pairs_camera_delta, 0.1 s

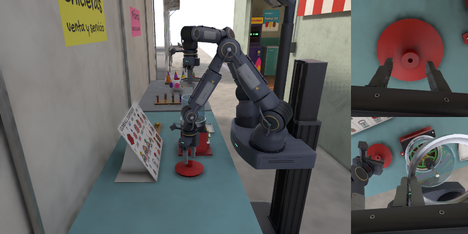R 73 -176 1181, 3 93 35, 26 -35 90, 4. L 67 196 1136, 2 94 35, 58 -30 76, 56. Base. Camera 641, -2 -94 -34

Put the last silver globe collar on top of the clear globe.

R: position x=+3 y=+38 z=+2 rotation rx=+0.3 ry=+0.0 rz=+0.2 grip=-4 | L: position x=+0 y=+0 z=+0 | base forward=+0 left=+0 turn_left=+0.0
